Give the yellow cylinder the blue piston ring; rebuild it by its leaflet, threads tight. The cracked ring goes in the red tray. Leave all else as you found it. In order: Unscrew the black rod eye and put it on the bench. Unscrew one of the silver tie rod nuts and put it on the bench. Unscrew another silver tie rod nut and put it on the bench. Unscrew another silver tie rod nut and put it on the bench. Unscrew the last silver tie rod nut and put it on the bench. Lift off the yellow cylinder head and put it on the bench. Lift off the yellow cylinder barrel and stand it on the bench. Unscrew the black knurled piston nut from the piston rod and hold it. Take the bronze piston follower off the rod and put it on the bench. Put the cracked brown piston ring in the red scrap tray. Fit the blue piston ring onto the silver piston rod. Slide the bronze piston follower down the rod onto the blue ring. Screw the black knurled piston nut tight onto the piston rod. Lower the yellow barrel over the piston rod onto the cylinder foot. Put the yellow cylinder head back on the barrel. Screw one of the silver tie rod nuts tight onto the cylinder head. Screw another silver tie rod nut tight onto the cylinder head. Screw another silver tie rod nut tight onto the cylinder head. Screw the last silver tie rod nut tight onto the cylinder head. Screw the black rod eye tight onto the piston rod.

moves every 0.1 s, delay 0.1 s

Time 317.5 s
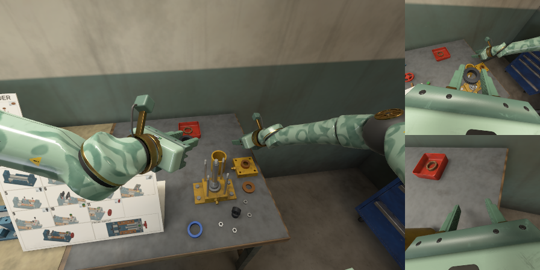C544 R543640388462568562585501552057e591557312 L492576324547549573584500446036e400515277 E487544

B484504469
B493502485
hold
hold
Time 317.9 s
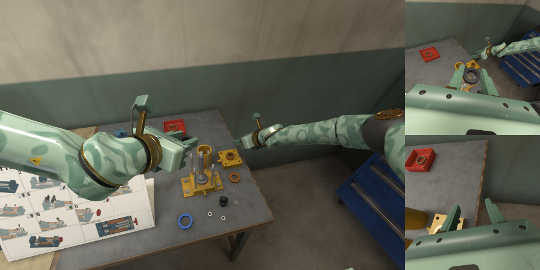C544 R543640388462568562585501552057e594557308 L492576324547549573584500446036e401515278 E487544

hold
hold
hold
hold
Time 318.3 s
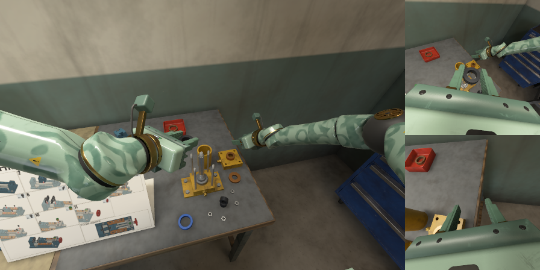C544 R543640388462568562585501552057e594557308 L492576324547549573584500446036e401515278 E487544

R502493489500497500507
R504486476500495501500
R502485465501493502500
R497487456501491502500
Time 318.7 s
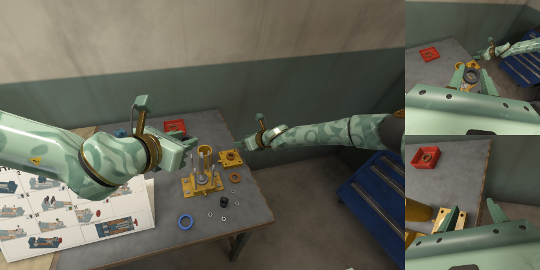C544 R543636379457567560582501558064e603554303 L492576324548549573584500445036e401515278 E487544

R493491451500490502500
R490494449500490503500
R487495448501489503500
R485497448502489503500
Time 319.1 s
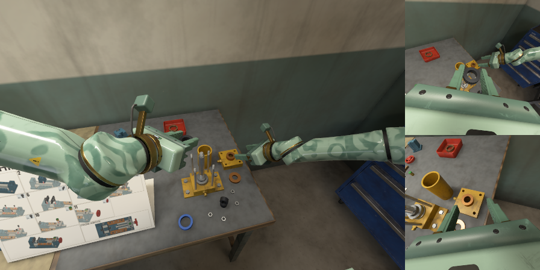C544 R540633360448565554574503568064e612553296 L492576324548549573584500446036e401515278 E487544

R483499450501490503500
R482500450501490503500
R480501450502490503500
R479503451502490504500
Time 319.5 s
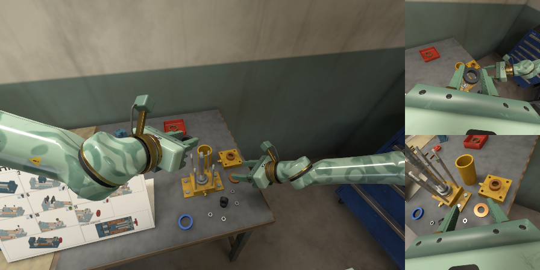C544 R532632338437562547562503578064e619557287 L492576324548549573584500446036e401515278 E487544

R476504452502490504500
R474505454502490503500
R472507456502490504500
R470509459502491504500
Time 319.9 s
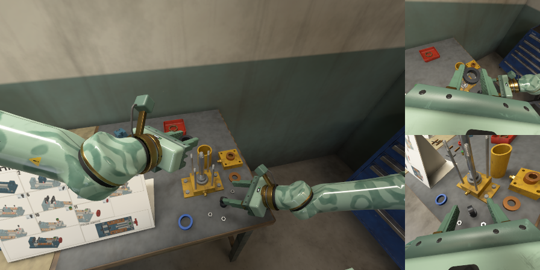C544 R521634317428557539549503587064e620564282 L492576324547549573584500446036e401515278 E487544

R468510464502491504500
R467512468502492503500
R467513477502493503500
R468514485502493503500
